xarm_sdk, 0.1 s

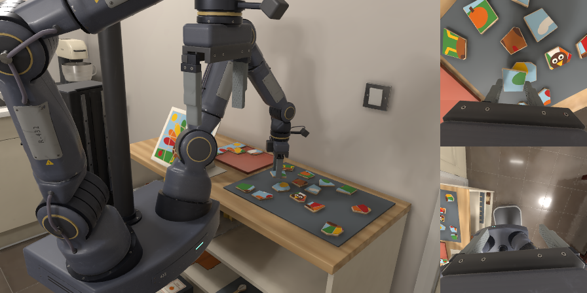R 354 -129 453, 0 0 -100, 0 -100 0, 110. L 181 527 61, 0 0 -100, 56 -83 0, 48. Base. Camera 644 -570 587, -51 79 -35, 84 55 2
right.set_servo_cartesian([354.1, -129.4, 453.4, -180.0, 0.1, 0.0])
right.set_gripper_position(850)
left.set_servo_cartesian([180.7, 527.0, 61.3, 179.8, 0.2, 34.3])
left.set_gripper_position(368)
base.move(0.0, 0.0, 0.0)

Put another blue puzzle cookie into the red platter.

right.set_servo_cartesian([354.0, -129.4, 453.4, -180.0, 0.1, 0.0])
left.set_servo_cartesian([140.1, 566.6, 60.5, 180.1, -0.1, 25.3])
left.set_gripper_position(332)
